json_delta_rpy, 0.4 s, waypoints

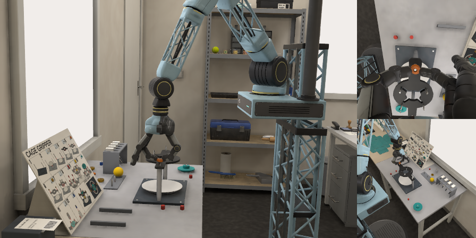R 541 324 171, 1 1 -100, 100 -7 1, 15, tips 0 -23 158, 30 95 176, 0 16 160, -30 95 176. Base. Camera 516 1873 574, -3 -99 -15, -100 2 3

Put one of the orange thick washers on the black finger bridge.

{"arm": {"position": {"x": -0.7, "y": -0.5, "z": -18.1}, "grip": 0.01, "thumb": {"thumb_x": 0.0, "thumb_y": 15.8, "thumb_z": -9.2}, "index": {"index_x": 0.0, "index_y": -0.4, "index_z": 0.2}, "middle": {"middle_x": 0.0, "middle_y": -22.0, "middle_z": -13.2}, "ring": {"ring_x": 0.0, "ring_y": -0.1, "ring_z": 0.0}}, "base": {"forward": 0.1, "left": 0.0, "turn_left": 0.0}}
